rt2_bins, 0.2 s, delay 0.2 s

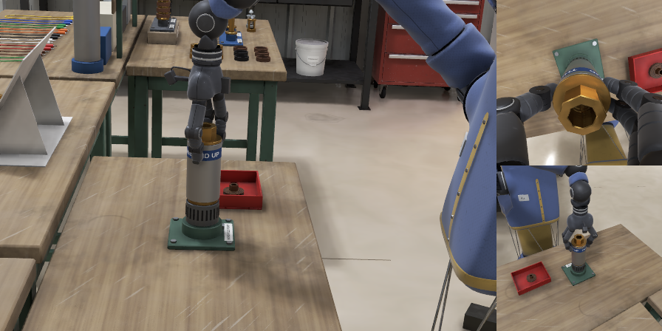R 710 123 203, 0 0 -100, -18 -98 0, 60, tips 0 -40 176, 15 42 178, -15 43 178. Camera 491 1727 750, 7 -94 -34, -99 -9 5

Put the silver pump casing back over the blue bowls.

0 129 128 128 128 128 51 179 128 128 128 128 128 128 128 128 128
